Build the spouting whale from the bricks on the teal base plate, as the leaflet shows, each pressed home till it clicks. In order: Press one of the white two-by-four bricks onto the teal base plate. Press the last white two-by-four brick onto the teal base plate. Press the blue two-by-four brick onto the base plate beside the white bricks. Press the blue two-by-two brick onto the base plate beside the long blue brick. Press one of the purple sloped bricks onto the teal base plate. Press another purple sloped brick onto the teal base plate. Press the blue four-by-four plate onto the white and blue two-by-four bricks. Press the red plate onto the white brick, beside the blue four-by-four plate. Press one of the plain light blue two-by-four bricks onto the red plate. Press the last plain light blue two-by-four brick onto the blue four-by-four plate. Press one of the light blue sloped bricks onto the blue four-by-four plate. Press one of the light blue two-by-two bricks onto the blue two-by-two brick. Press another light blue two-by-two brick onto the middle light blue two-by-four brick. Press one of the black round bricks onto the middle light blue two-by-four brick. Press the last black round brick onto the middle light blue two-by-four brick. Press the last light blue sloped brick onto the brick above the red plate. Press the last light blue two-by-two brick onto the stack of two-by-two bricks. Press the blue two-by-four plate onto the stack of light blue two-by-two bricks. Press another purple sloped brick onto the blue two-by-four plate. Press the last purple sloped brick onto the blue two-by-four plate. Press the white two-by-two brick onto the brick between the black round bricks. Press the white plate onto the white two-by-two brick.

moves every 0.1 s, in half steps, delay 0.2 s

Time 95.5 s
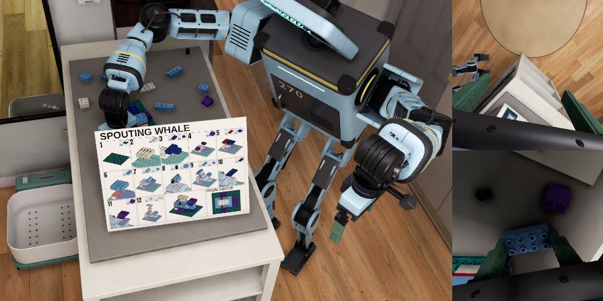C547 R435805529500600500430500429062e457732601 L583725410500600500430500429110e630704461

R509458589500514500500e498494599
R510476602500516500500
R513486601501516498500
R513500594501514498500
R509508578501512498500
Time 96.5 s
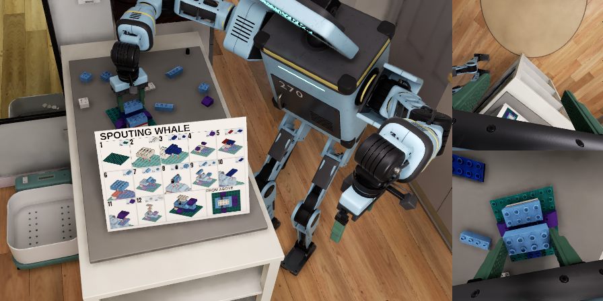C547 R439794566500600499415500448062e460733641 L583725410500600500430500429110e630704461

hold
R498506503
R497514505
R498524503
R500526500
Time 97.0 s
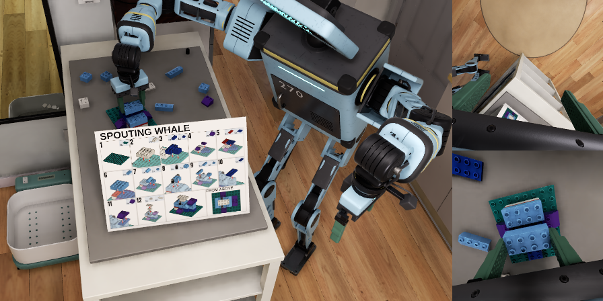C547 R439796566500600499415500448062e461733641 L583725410500600500430500429110e630704461

R501524498502500501500
R502516497
R503512499
R500508500
R498504499
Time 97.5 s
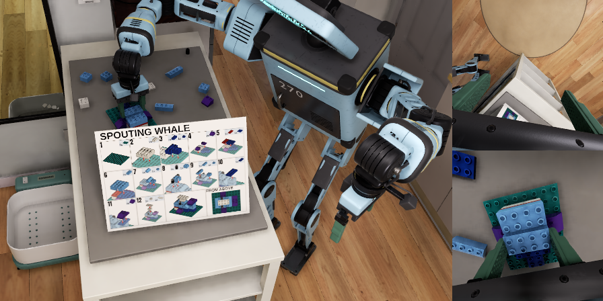C547 R439801566500600500414500448062e460734640 L583725410500600500430500429110e630704461

R495506497
R497520498
R499534502
R501534503e498516503
hold
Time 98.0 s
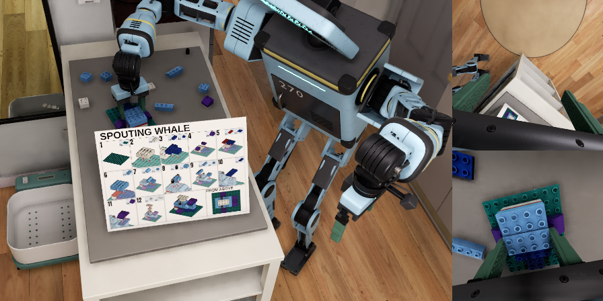C547 R439803566500600500415500448062e460734639 L584725410500600500430500429110e630704461

hold
hold
R501518503
R501506503500500500510
R502502501
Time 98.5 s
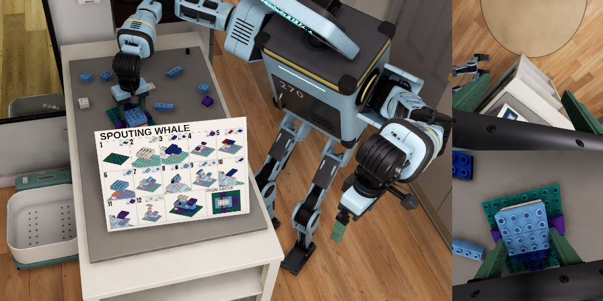C547 R439803566500600500415500448062e460735639 L584726410500600500430500429110e630704461

R500500500
hold
R500498500
hold
hold
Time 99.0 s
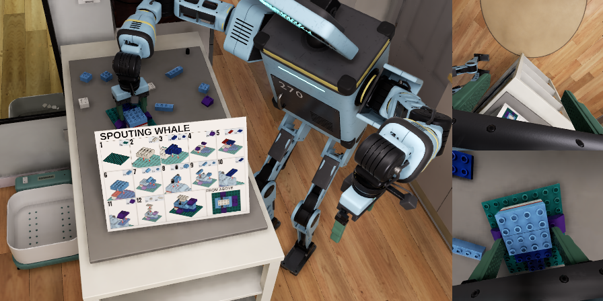C547 R439803566500600500415500448072e460735640 L583725410500600500430500429110e630704461

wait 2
R502474501500504500500
R509448508500510500503
R535444527500520500500
R561458549500530500500
R574478562500536500500
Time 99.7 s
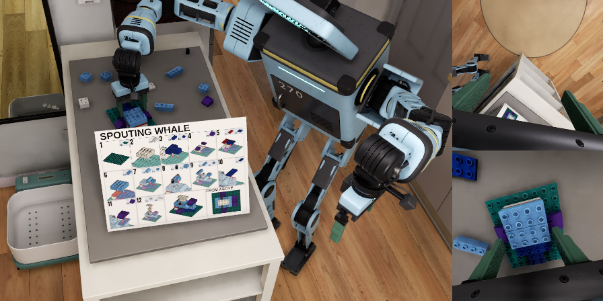C547 R440798567500600500413500451072e461734641 L583725410500600500430500429110e630704461

R579498565501538498500
R571526560501536498500
R558546550501536498500
R537552531501536498500
R519548515500534500500
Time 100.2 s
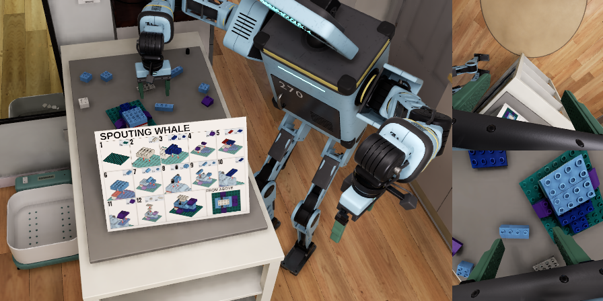C547 R459794582500600500402499481075e469743659 L583725410500600500430500429110e630704461

R507528504502522501500
R502510501
hold
hold
R499512502
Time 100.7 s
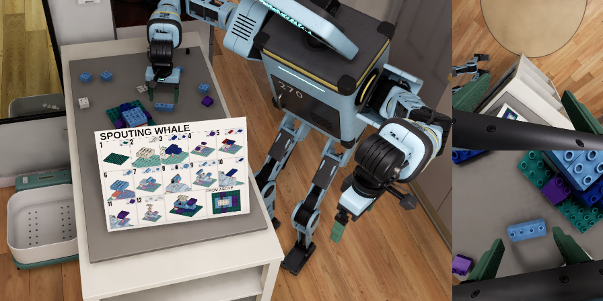C547 R464804586500600500400500504075e472747663 L583725410500600500430500429110e630704461

R501526503
R501536503
R500536500500498500500
R500524500
hold
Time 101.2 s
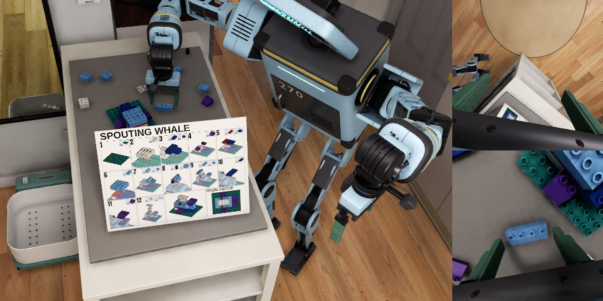C547 R464808587500600500400500504075e472747663 L583725410500600500430500429110e630704461

hold
R500498500500500500460
R500498500500500500460
R500500500500500500460
R500500500500500500460
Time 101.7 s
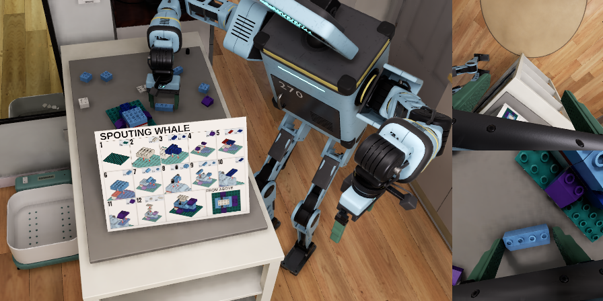C547 R464811587500600500400500503067e472747663 L583725410500600500430500429110e630704461

R500500500500500500490
R500500500500500500490
R500500500500500500490
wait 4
R500476500
R497450498498498499500
R487430491498488499500
R474424485501476498500
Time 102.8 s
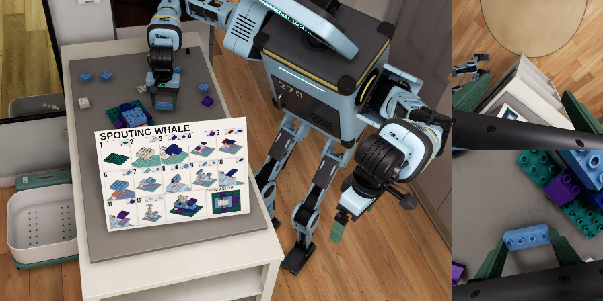C547 R464808587500600500400500503062e472747663 L583725410500600500430500429110e630704461

R450434475500468500500
R432454465500466500500
R421474461500464500500
R418488461500466500500e472466448
R423500465500466500500e476478449
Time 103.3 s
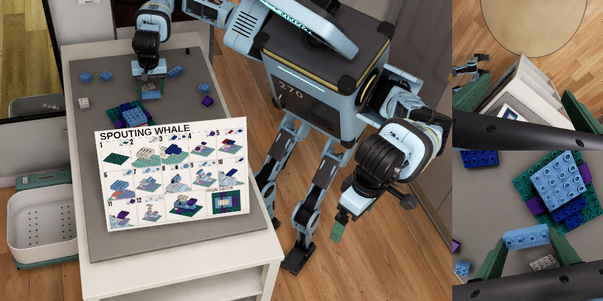C547 R452791581501600500403501478062e468741658 L583725410500600500430500429110e630704461

R435510468499466502500
R458520480499472502500
R481528493499480502500
R496520500499490502500
hold
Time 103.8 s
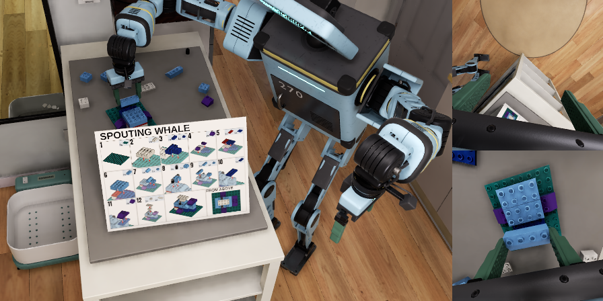C547 R435793573501600500413501451062e462735646 L583726410500600500430500429110e630704461

R500500500
hold
R500502500
R501506503
R501512503
R499522502
R500528500
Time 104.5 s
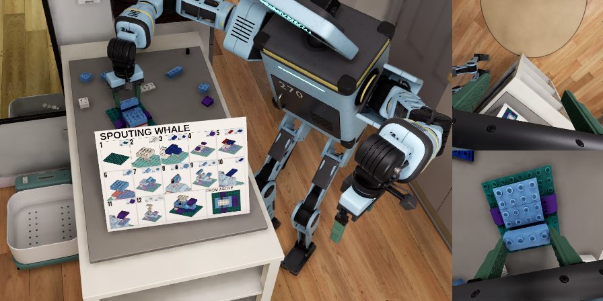C547 R435796573500600500414500448062e462735646 L583725410500600500430500429110e630704461

R503524499
R504516498
R503510499
R500508500
R497506498
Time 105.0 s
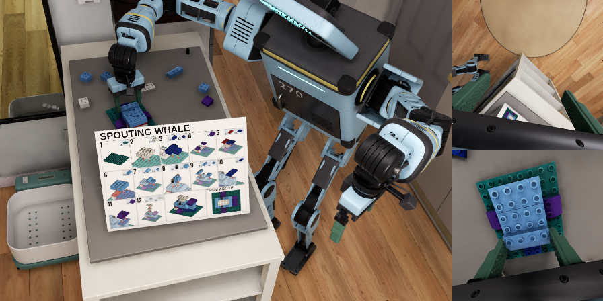C547 R435801573500600500414500448062e462736645 L583725410500600500430500429110e630704461

R495508497
R498522499
R499534502500500500500
R501532503
R501532503
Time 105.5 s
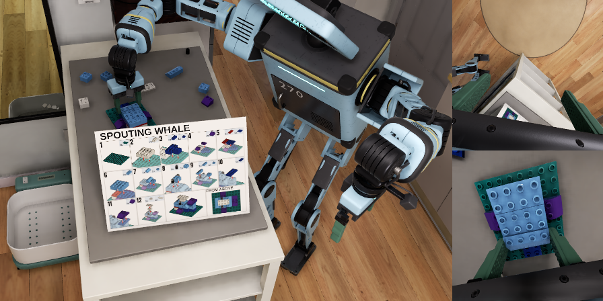C547 R435803573500600500414500448062e462736644 L584725410500600500430500429110e630704461

hold
hold
R501518503
R499506502501500498510
R499502502
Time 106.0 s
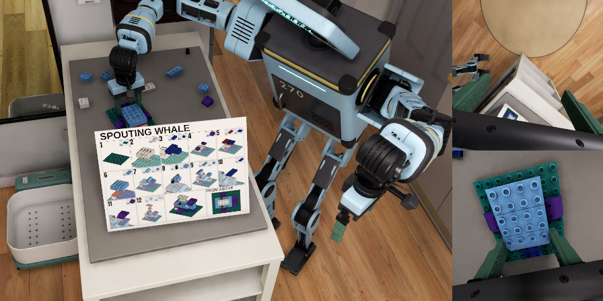C547 R435803572499600500414499448062e461736644 L584726410500600500430500429110e630704461

R500498500
R503494499
hold
hold
hold
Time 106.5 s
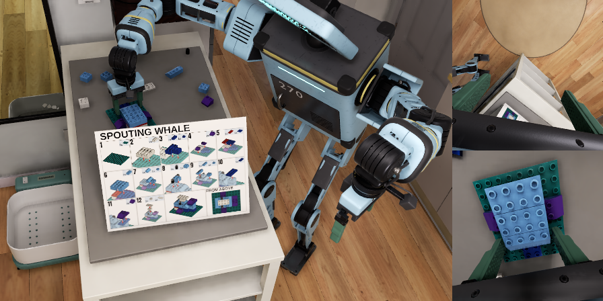C547 R435803573500600500414500448072e462736645 L583725410500600500430500429110e630704461

R498476503500498500500
R492452512500496500471
R477450540500492500500
R460466569501486498500
R450486584501484498500
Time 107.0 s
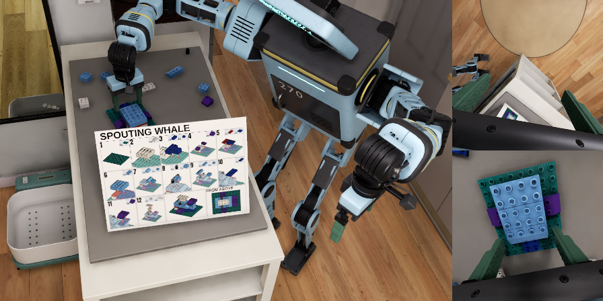C547 R434798574500600500415500447072e462736646 L583725410500600500430500429110e630704461

R447500590500484500500
R446508594500484500500
R448510592500484500500
R447512590500484500500
R448514588500484500500
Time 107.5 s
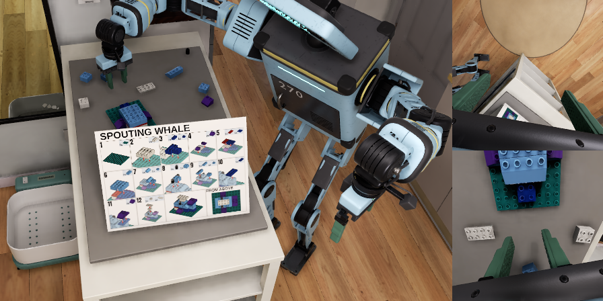C547 R422794596500600500424500435043e468742658 L583725410500600500430500429110e630704461

R450520584501482498500
R457526574502482501500
R470532550502484501500
R482536531502486501500
R491524513500490500500
